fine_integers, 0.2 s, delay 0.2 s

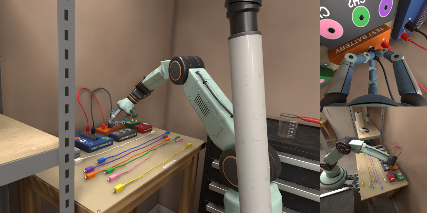R 644 -155 55, 45 43 -78, 53 58 62, 5, tips 0 -6 142, 12 4 146, -13 3 145. Base. Camera -112 595 356, 53 -83 -19, -83 -55 8
64352,-15459,5501,10147,25365,8615,482,0,-559,14244,1178,433,14573,-1262,346,14548,0,0,0

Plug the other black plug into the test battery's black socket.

64383,-15495,5555,10154,25395,8596,1713,0,-1475,14459,1819,807,14636,-1804,806,14611,-9,10,-1
